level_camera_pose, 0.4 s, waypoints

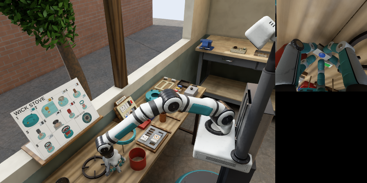R -177 1001 729, 16 97 18, -51 -7 86, 37, tips 0 -29 146, 21 -7 143, 17 25 146, -12 17 143, -21 -7 143. Base. Camera 1056, -3 54 84, 100 5 0
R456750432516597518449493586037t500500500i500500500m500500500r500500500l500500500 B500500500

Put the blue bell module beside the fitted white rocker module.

R464733439516597519447492584023t500506498i499501500m497491497l499500500
